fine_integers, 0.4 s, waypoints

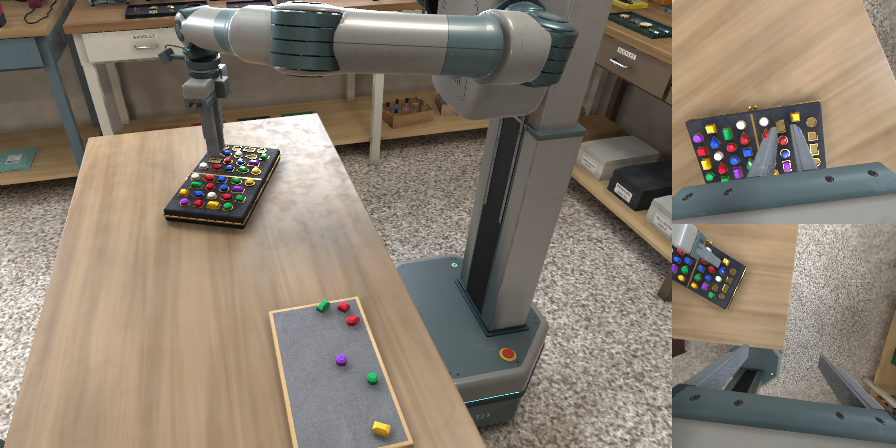R 460 -250 258, 0 0 -100, 0 -100 0, 128. L 661 2 66, 0 0 -100, -38 -93 0, 24. Base. Camera 616 1064 629, -17 -78 -60, -98 21 0
45969,-25030,25836,-31388,4,28,12800,66079,206,6578,-30785,6029,-28,2373,0,0,0

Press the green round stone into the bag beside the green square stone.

45952,-24927,25835,-31405,2,33,12800,61374,15882,6804,-30801,6022,36,2373,-1,-2,0
